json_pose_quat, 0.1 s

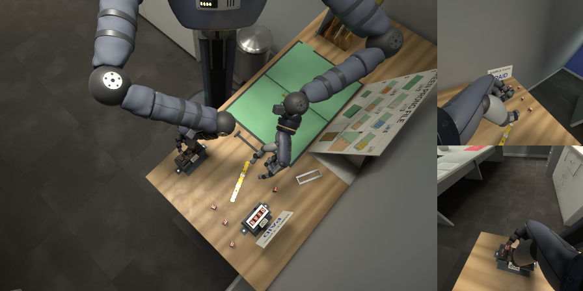R 444 -134 115, 47 -32 -82, -75 -63 -19, 2, tips 15 35 124, 16 59 125, 7 45 63, -10 43 56, -22 42 50. L 532 109 186, 30 -73 -62, -92 -38 0, 22, tips 15 -21 124, 15 -73 126, 6 -43 74, -10 -40 66, -21 -39 60. Base. Camera 755 -15 981, -36 1 -93, 3 100 -1
{"right": {"position": [0.444, -0.134, 0.115], "rotation": [0.039, 0.852, -0.429, 0.296], "gripper": 0.002, "thumb": [0.015, 0.035, 0.124], "index": [0.016, 0.059, 0.125], "middle": [0.007, 0.045, 0.063], "ring": [-0.010, 0.043, 0.056], "little": [-0.022, 0.042, 0.050]}, "left": {"position": [0.532, 0.109, 0.186], "rotation": [0.243, 0.749, -0.499, 0.363], "gripper": 0.022, "thumb": [0.015, -0.021, 0.124], "index": [0.015, -0.073, 0.126], "middle": [0.006, -0.043, 0.074], "ring": [-0.010, -0.040, 0.066], "little": [-0.021, -0.039, 0.060]}, "base": [0.000, 0.000, 0.000]}

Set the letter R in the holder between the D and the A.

{"right": {"position": [0.443, -0.133, 0.101], "rotation": [0.031, 0.863, -0.407, 0.297], "gripper": 0.000, "thumb": [0.017, 0.048, 0.120], "index": [0.018, 0.047, 0.121], "middle": [0.007, 0.045, 0.062], "ring": [-0.010, 0.042, 0.056]}, "left": {"position": [0.531, 0.109, 0.186], "thumb": [0.015, -0.022, 0.124], "ring": [-0.010, -0.040, 0.065]}}
